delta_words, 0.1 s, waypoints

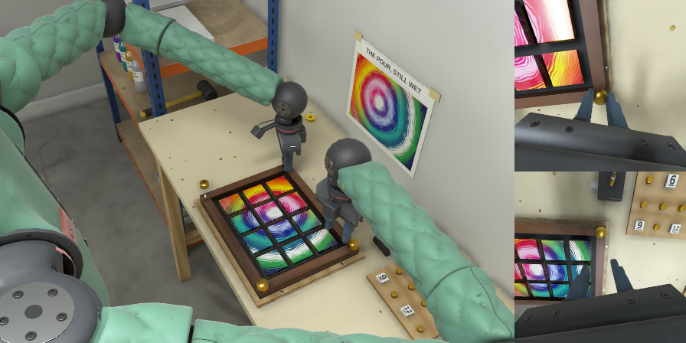R 170 907 744, 1 100 0, 68 0 -73, 38. L 72 982 1041, 0 100 0, -14 0 99, 23. Base. Camera 1029, -1 70 72, 100 1 0

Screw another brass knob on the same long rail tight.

R left 39 near 20 ccw 50 L up 1 ccw 1 close 23 B500500500
